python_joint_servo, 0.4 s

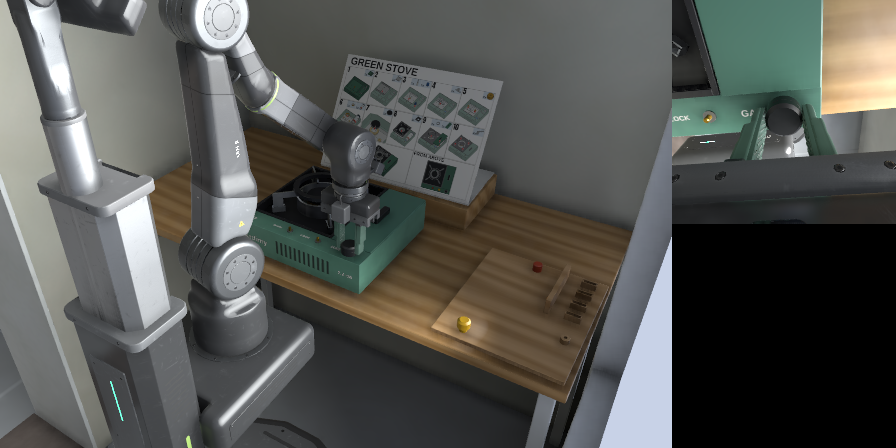R joints 14 10 121 0 49 -13, 300 -129 108, -1 0 -100, -3 -100 0, 35. Torso joints 374. Base. Camera -581 -654 829, 71 45 -55, 53 -85 -1
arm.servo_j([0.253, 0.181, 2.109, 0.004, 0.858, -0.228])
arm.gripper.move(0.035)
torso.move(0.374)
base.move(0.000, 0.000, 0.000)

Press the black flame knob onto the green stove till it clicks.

arm.servo_j([0.253, 0.209, 2.123, 0.004, 0.817, -0.224])
arm.gripper.move(0.000)
